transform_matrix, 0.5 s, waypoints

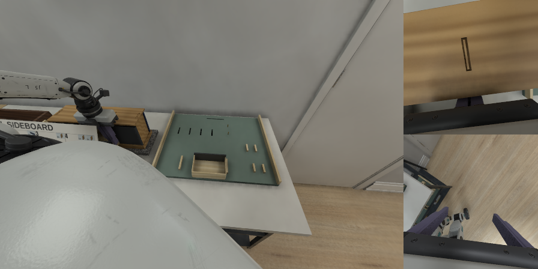R 330 -380 1121, 0 0 -100, -42 -91 0, 128. L 184 641 879, 4 3 -100, 62 -78 0, 3. Base. Head 43 45. Camera 130 56 1361, 52 48 -71, 68 -73 0
right matrix: 0.906 -0.423 -0.001 0.330 -0.423 -0.906 0.000 -0.380 -0.001 0.000 -1.000 1.121; gripper: 0.128
left matrix: 0.780 0.625 0.041 0.184 0.624 -0.781 0.034 0.641 0.053 -0.001 -0.999 0.879; gripper: 0.003
base: 0.000 0.000 0.000
head: 0.751 0.784

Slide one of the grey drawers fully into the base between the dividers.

left matrix: 0.780 0.624 0.040 0.184 0.623 -0.781 0.036 0.641 0.054 -0.003 -0.999 0.880; gripper: 0.018
head: 0.749 0.784
